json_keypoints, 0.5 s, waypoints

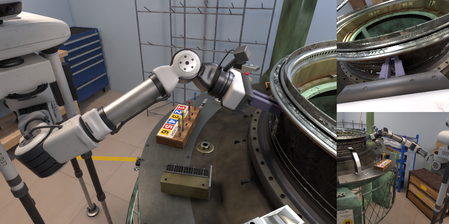R 912 332 1307, 77 50 -40, 55 -83 1, 11. Base. Camera 1046 -135 1575, -60 59 -53, 72 70 -4
{"arm": {"points": [820.2, 271.5, 1354.8, 903.6, 345.1, 1307.1, 920.9, 319.0, 1307.3]}, "base": [0.0, 0.0, 0.000]}

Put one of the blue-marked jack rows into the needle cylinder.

{"arm": {"points": [819.8, 272.2, 1352.4, 899.8, 350.9, 1304.3, 924.1, 313.7, 1304.5]}, "base": [-0.1, 0.2, 0.000]}
